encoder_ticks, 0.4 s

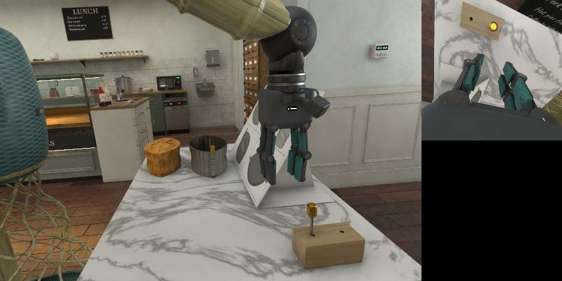R joints 132 45 15 74 -46 -65 -86, 810 -620 136, -1 1 -100, -99 11 1, 42. Torso joints 666. Camera 585 -1006 316, 22 94 -26, 97 -24 -6
3547,2565,2223,2887,1523,1311,1075,42,666

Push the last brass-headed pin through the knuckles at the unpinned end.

3504,2574,2239,2793,1532,1282,1009,42,666
